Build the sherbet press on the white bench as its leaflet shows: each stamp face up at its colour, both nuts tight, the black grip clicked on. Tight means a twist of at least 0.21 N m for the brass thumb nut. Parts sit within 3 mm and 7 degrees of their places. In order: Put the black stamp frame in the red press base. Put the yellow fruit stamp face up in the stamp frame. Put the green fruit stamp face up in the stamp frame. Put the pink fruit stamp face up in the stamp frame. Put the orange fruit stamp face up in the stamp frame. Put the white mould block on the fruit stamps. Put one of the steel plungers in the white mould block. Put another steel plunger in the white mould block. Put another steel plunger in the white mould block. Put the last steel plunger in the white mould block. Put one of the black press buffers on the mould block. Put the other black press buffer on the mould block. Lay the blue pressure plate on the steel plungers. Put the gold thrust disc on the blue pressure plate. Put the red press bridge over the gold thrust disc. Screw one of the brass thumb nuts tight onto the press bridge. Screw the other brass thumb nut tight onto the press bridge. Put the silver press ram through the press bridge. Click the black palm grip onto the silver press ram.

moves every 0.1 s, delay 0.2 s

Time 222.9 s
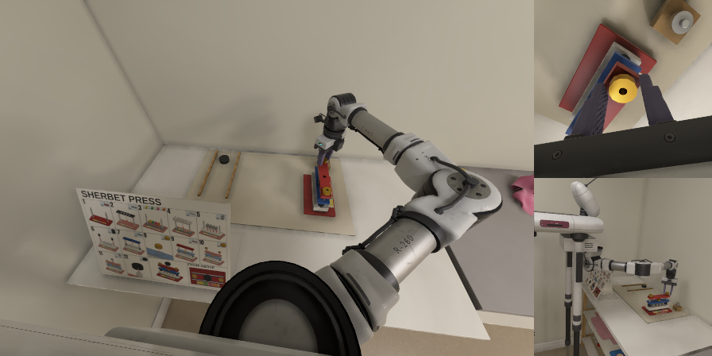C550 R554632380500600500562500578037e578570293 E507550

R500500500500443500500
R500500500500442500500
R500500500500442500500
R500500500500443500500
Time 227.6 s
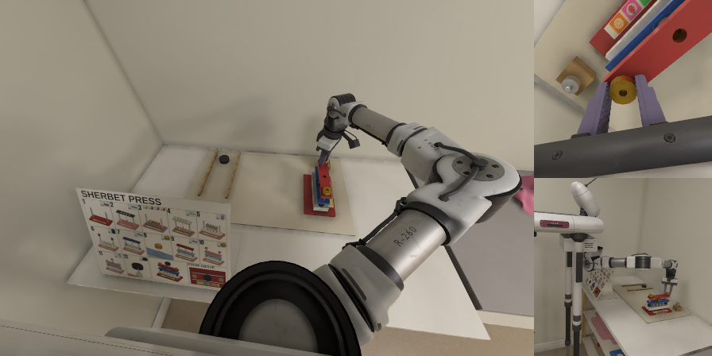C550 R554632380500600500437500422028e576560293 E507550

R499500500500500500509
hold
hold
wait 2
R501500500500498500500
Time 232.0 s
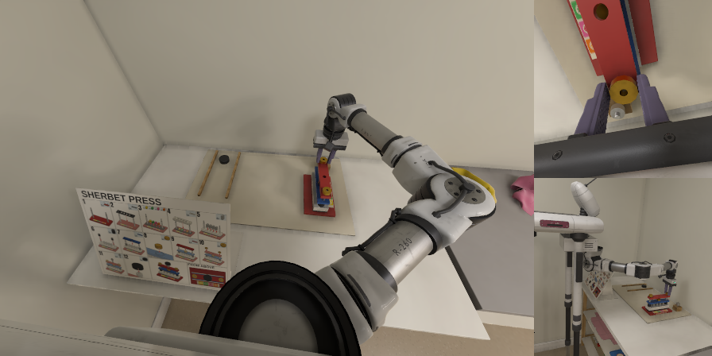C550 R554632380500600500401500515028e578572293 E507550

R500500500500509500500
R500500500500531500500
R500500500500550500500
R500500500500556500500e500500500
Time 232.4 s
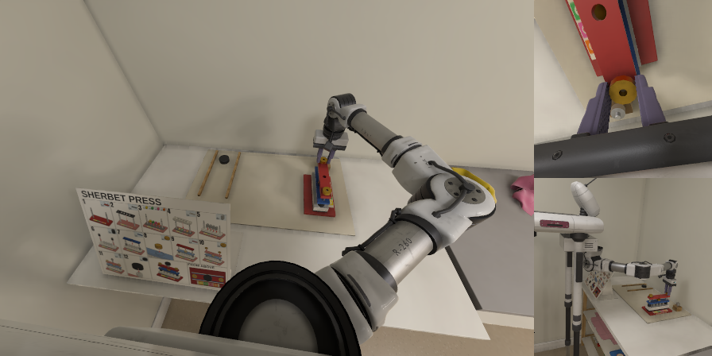C550 R554632380500600500404500527028e578572293 E507550

R500500500500557500500
R501500500500557500500
R501500500500557500500
R501500499500557500500
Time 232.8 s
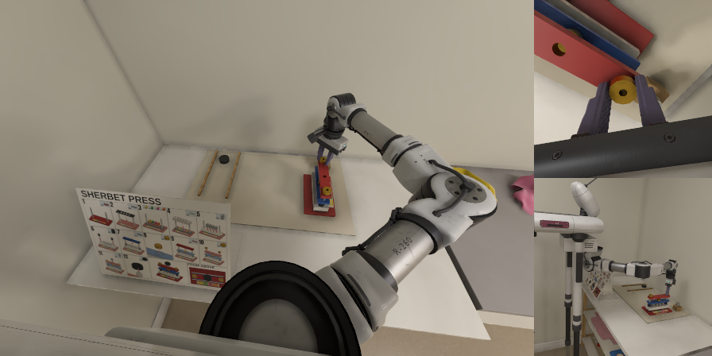C550 R554632380500600500456500590028e578571293 E507550

R501500499500558500500
R501500499500558500500
R501500499500557500500
R501500499500557500500
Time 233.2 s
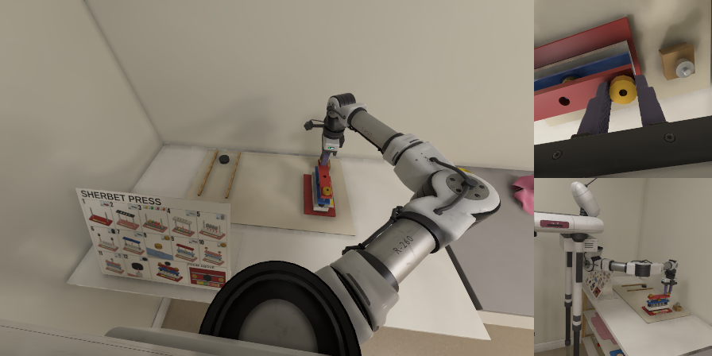C550 R554632380500600500540500592028e578569293 E507550

R500500499500557501500
R500500499500557501500
R500500499500557500500e500498500
R500500498499558500500
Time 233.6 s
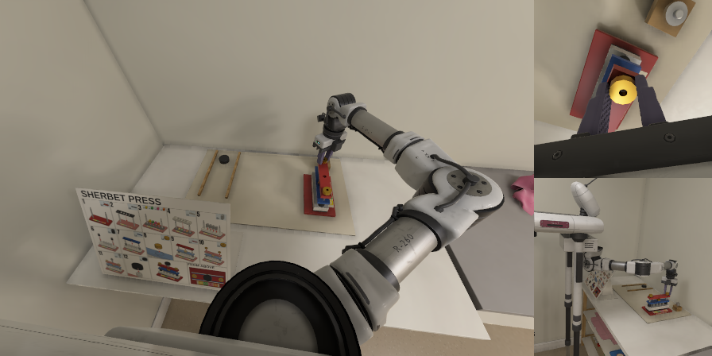C550 R554632380500600500596500529028e577567293 E507550

R500500498499558501500
R500500498500557501500
R500500499500557501500
R500500499500557501500
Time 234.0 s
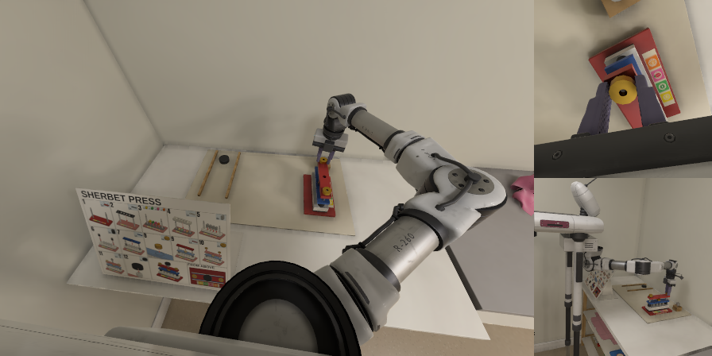C550 R554632380500600500584500446028e577566293 E507550

R499500499500553501500
R499500499500543501500
R499500499500533501500
R500500499500527501500
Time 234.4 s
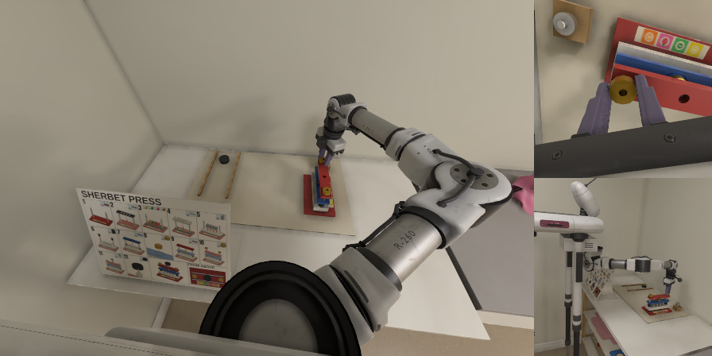C550 R554632380500600501519500402028e577563293 E507550

R500500499500524501500
R500500499500520500500
R500500499500515500500
hold
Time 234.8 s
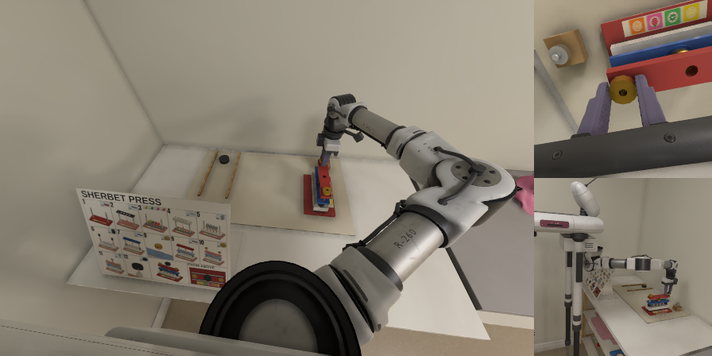C550 R554632380499600501480501402028e576562293 E507550

hold
R500500499499501500510
hold
hold
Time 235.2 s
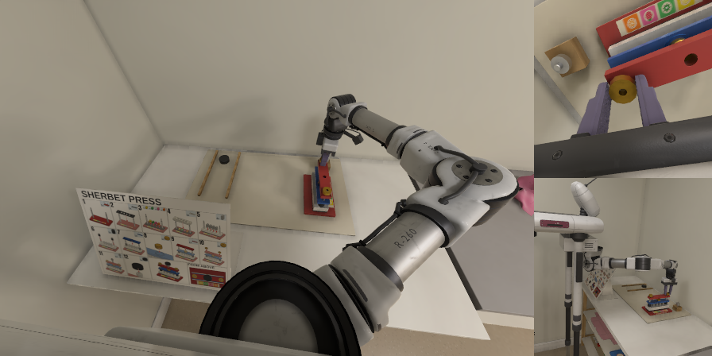C550 R554632380499600501471501404029e576562293 E507550

hold
R500500500
hold
hold
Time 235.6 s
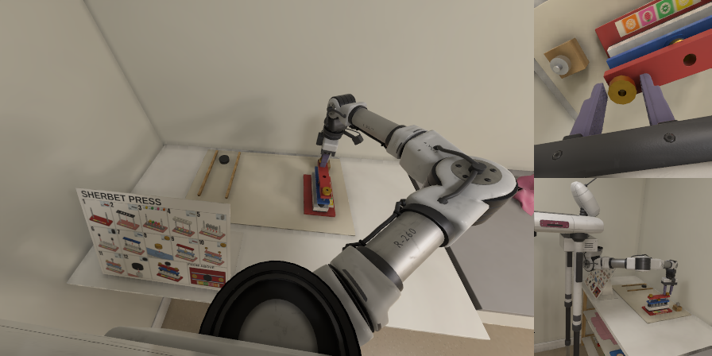C550 R554632380499600500471500404039e576562293 E507550

R501489502
R504480506
R510482520
R517493533500499500505
R519506538
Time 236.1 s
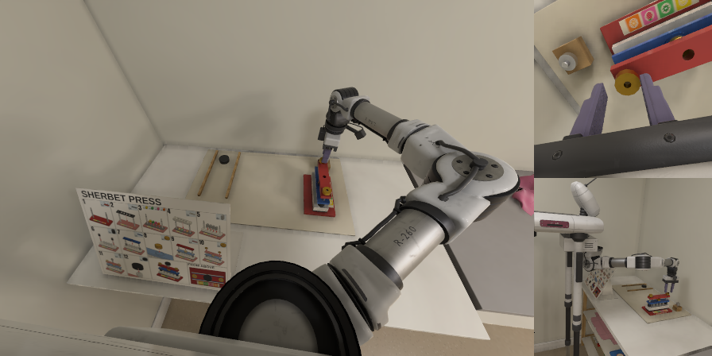C550 R556626384499600500471500404039e574560296 E507550

R519517536500499499500
R515528528
R511535520
R506533511
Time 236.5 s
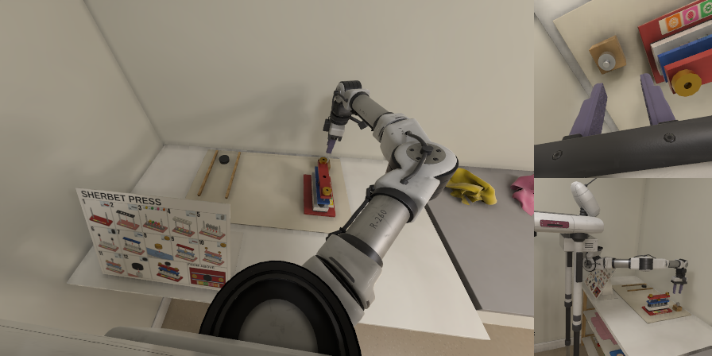C550 R564632399499600500472499404044e565567309 E507550

R502525504
R501514501
hold
hold
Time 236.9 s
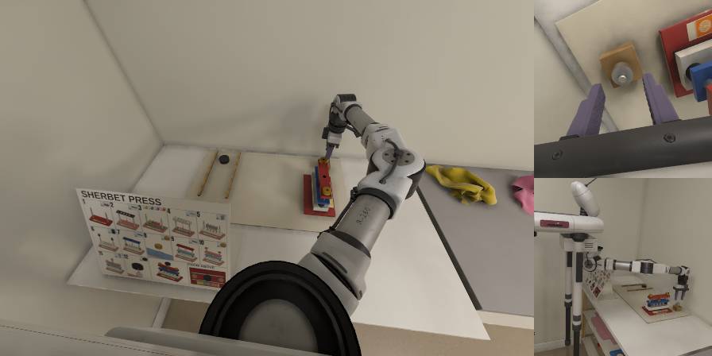C550 R565643402500600500472500404044e563574312 E507550

hold
R500504500
R499510500500499500500
R499516500
R500519500
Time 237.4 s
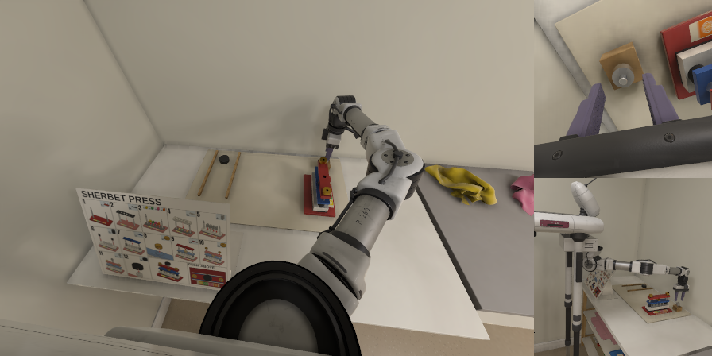C550 R566644402500600500472500404044e563575312 E507550

R500517500
R500512500
R500507500
hold
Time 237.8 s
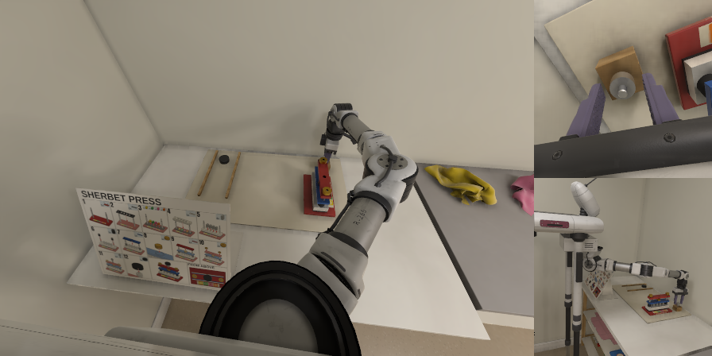C550 R565651402500600500473500404044e562578313 E507550

hold
R500499500500500500460
R500499500500500500460
R500500500500500500460
R500500500500500500463
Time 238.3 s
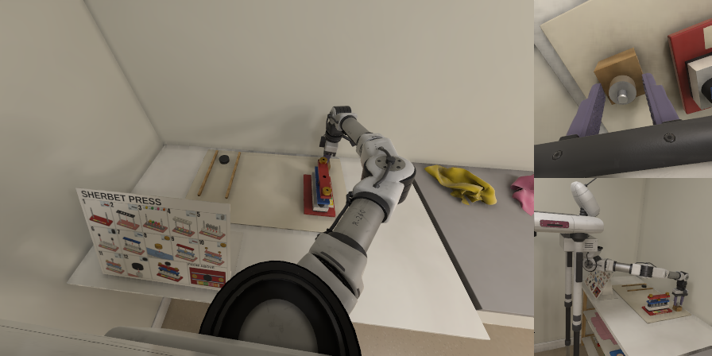C550 R565652402500600500473500404043e562579313 E507550

hold
hold
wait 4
R500486500
R500469500
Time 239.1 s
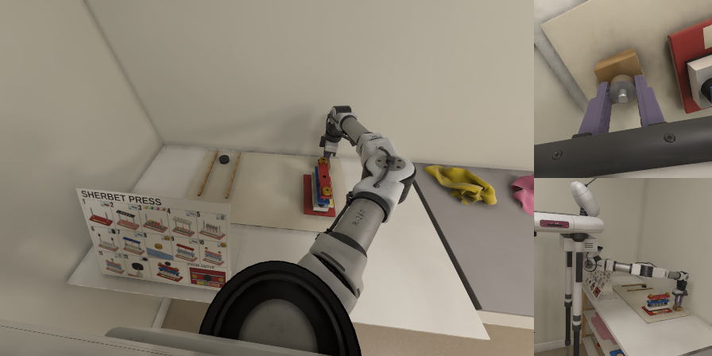C550 R565652402500600500473500404027e562579313 E507550

R500455499
R499448497500499500500
R497448489500494500500
R493452479500488500500
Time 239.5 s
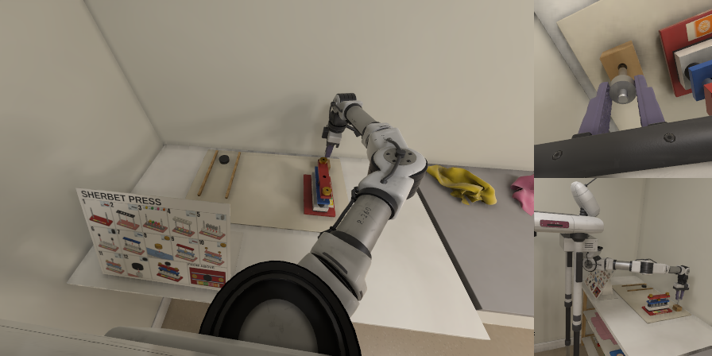C550 R565635401500600500474500404027e563569311 E507550

R489460467499482501500
R486468459499477501500e524481464
R484478453499474500500
R483487450499472500500
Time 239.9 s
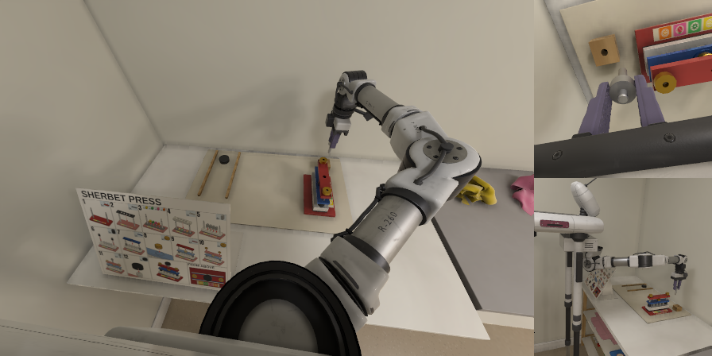C550 R561617388500600500499500400027e572558298 E507550

R482496449499471501500
R483505451499472501500
R488514465499480501500
R493520481500489501500
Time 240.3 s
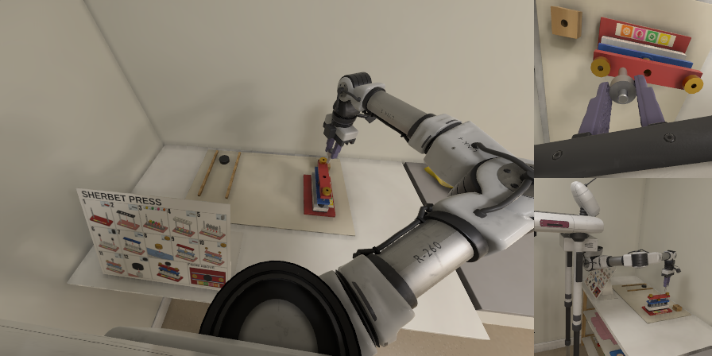C550 R554615366501600500540500408027e581555281 E507550

R497515492
hold
hold
hold
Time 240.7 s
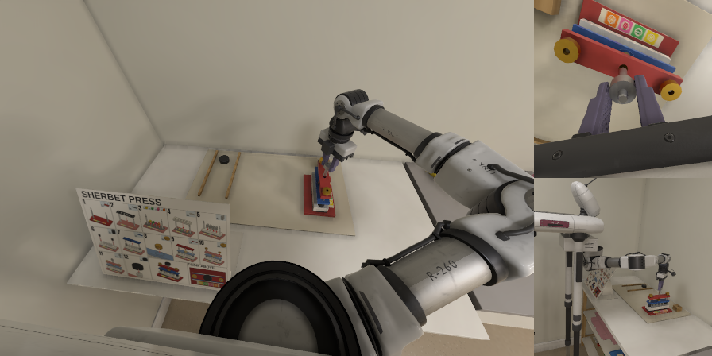C550 R552621361500600500548500412027e583557277 E507550

hold
R500502500
R500504500499500500500
R500505500
R500504500
R500504500
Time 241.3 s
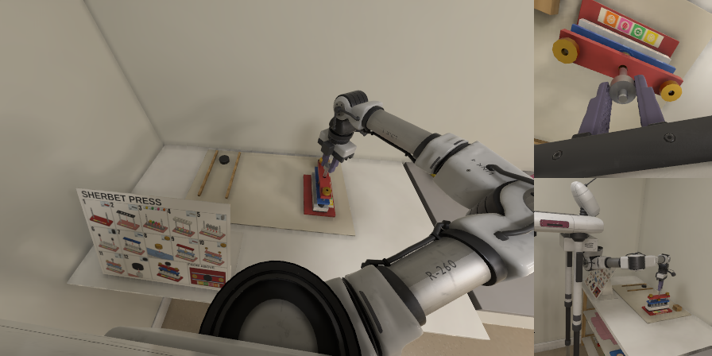C550 R552622361500600499548499412027e583558277 E507550

R500505500
R500506500
R500505500
R500505500
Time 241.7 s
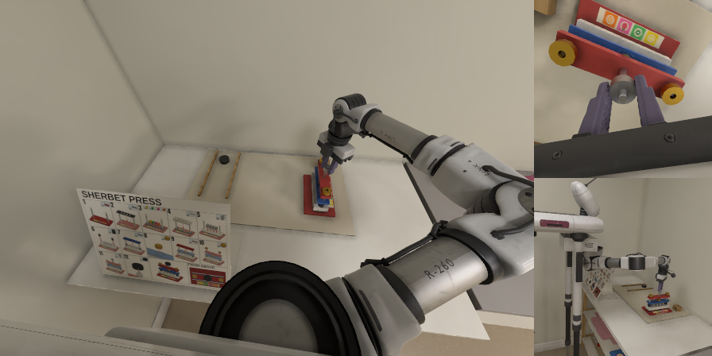C550 R552624361500600499548499412027e583559277 E507550

R500505500
R500506500
R500506500
R500505500
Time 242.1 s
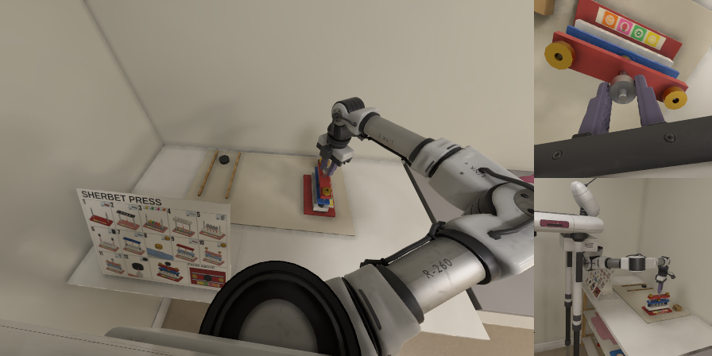C550 R552627361500600499548499412027e584560278 E507550

R500504500
R500503500
hold
hold
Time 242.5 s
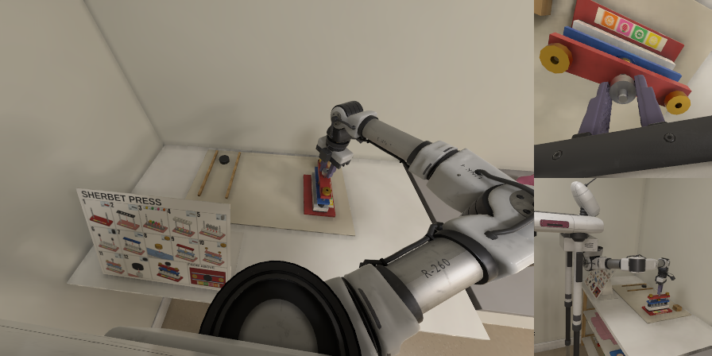C550 R552629361500600499548499412027e584561278 E507550

R500501500500500500510
hold
hold
hold
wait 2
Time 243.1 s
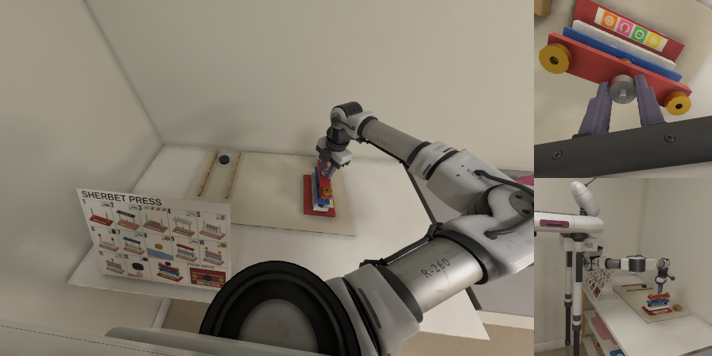C550 R552629361500600499548499412037e584561278 E507550

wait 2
R497486501
R491473504
R476473512500499500500
R461482520
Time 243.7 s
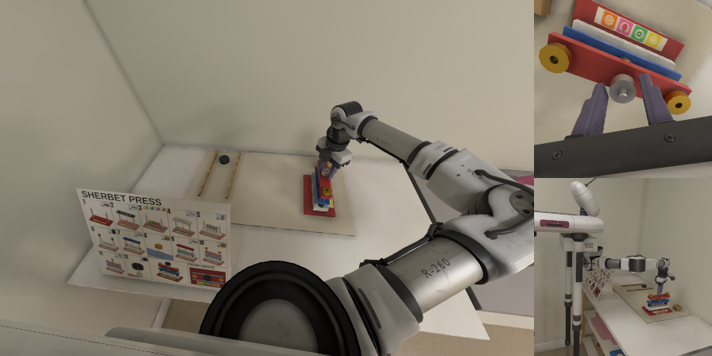C550 R551625362500600499548500412037e583558279 E507550

R452492524500499500500
R450499524500499500500
R450503524500499500500
R450506524501498500529e475506537
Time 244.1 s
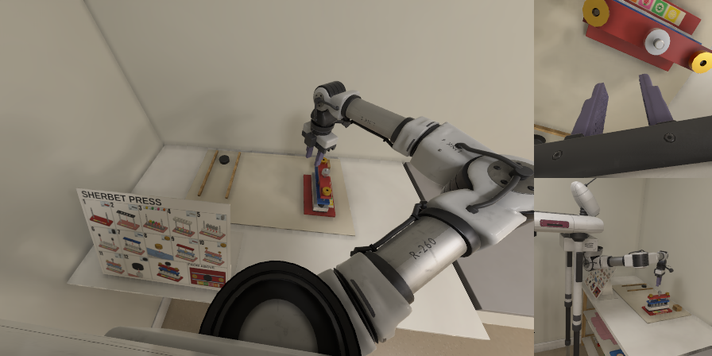C550 R534619370500600499550499413037e575555293 E507550

R450508525e473510537
R451510524500499501500e470509536
R452511524500499500500e467508534
R452512524501499500500
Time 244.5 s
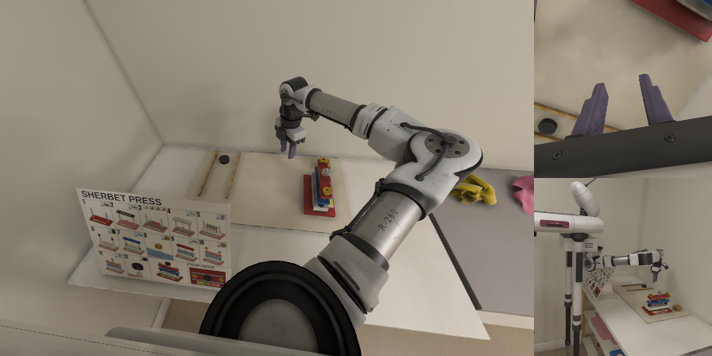C550 R512621381500600500551500414037e562558310 E507550

R451514524501499500500
R452515523
R452516523501499500500
R453517523501498500500
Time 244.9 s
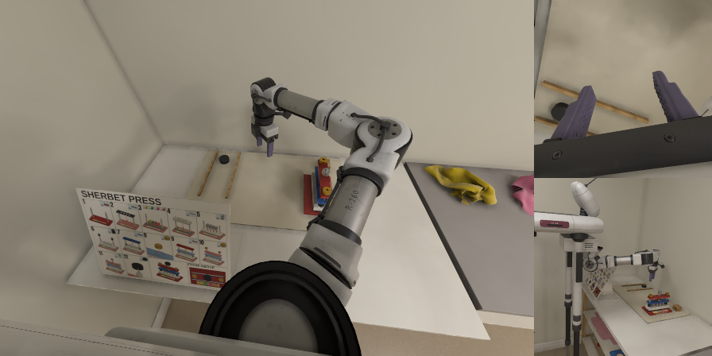C550 R490627391500600499553499415066e545562324 E507550

R454519523
R454520523500499500500
R455522523500499500500
R456525522501498500500
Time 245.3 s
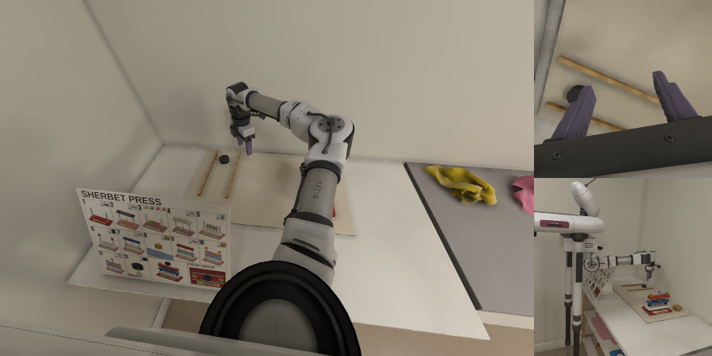C550 R470634402500600499554500416066e524569334 E507550

R458529520
R463532519
R475531513
R488527507
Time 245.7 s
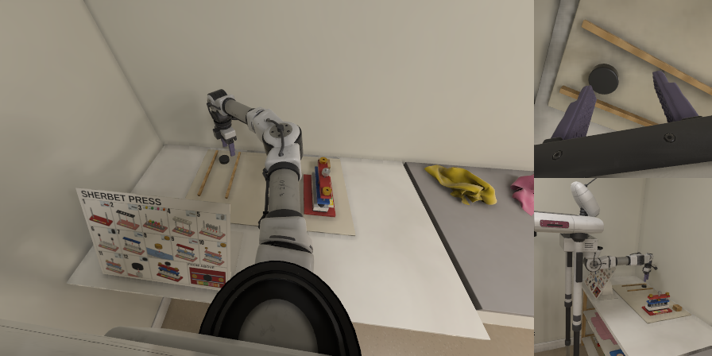C550 R451646411500600499556499417066e498579337 E507550

R497516503
hold
hold
hold
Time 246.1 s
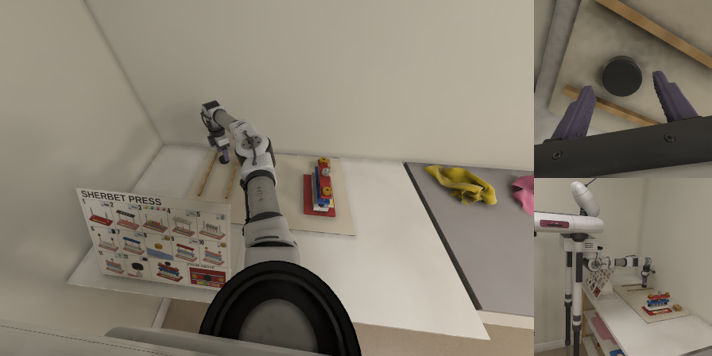C550 R445655413500600500556500417066e491584336 E507550

R500505501500499500500
R500510501
R500513500
R501513500
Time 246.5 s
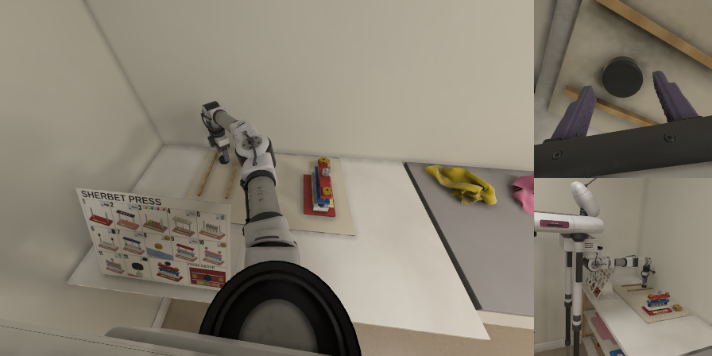C550 R445657414500600500556500417066e490585336 E507550

R500511500
R499508500
R500504500
hold
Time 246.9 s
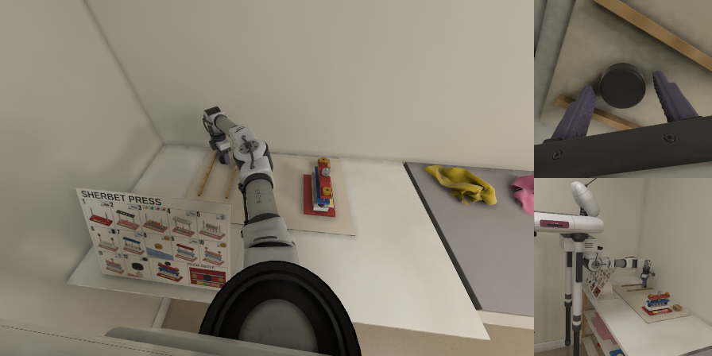C550 R446662414500600500556500417066e489588336 E507550

R500500500500500500460
R500500500500500500460
R500500500500500500460
hold
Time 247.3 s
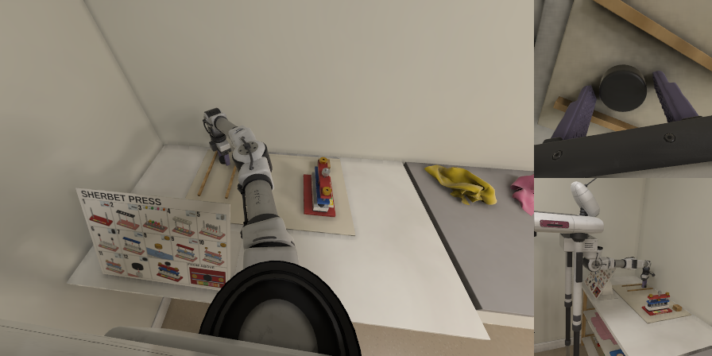C550 R446662414500600500556500417066e489588336 E507550

R500500500500500500460
R500500500500500500490
R500500500500500500490
R500500500500500500490
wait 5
R503486498
R508472496
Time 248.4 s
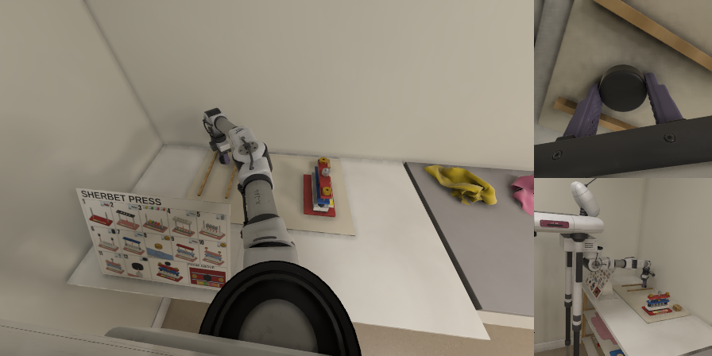C550 R446662414500600500556500417048e489588336 E507550

R521464491
R531464485
R539466481
R542469479
